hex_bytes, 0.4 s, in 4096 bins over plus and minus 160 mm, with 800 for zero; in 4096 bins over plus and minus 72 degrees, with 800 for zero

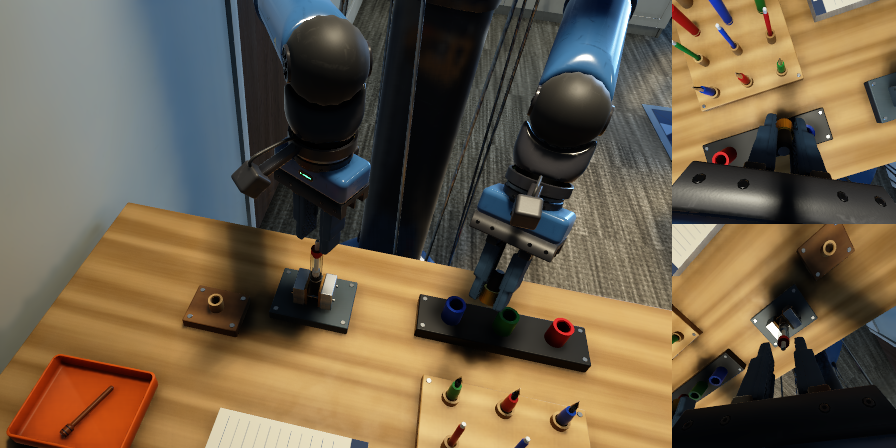R 5 432 393, 0 100 0, -78 0 63, 26. L 216 465 338, -18 91 -38, -77 11 63, 20. Base. Camera 580, 5 73 69, 100 -6 0

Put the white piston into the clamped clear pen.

841ACC6588198A683491C8D89637AC7DD7A090AFFF800800800
